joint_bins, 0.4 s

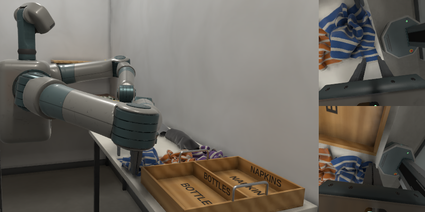R joints 80 65 -87 138 -93 76 -23, 409 -243 23, 0 24 -97, -100 -8 -2, 2. L joints 101 8 -106 117 93 -72 7, 431 -51 32, 0 0 -100, -99 17 0, 44. Torso joints 604. Base. Camera 47 -1274 445, 40 90 -16, 92 -40 4

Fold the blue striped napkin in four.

128 128 128 128 128 128 128 0 128 128 128 126 128 128 126 88 128 128 128 128
